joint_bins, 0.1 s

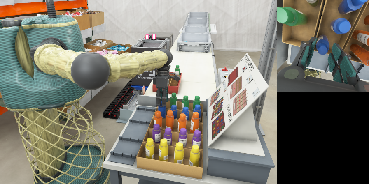R joints 104 57 72 119 -86 -81 76, 640 -245 118, 0 0 -100, -27 -96 0, 42. Torso joints 569. Base. Camera 522 -1269 631, -1 91 -41, 100 0 -2

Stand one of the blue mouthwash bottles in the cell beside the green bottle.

124 129 130 128 125 128 128 95 131 128 128 128
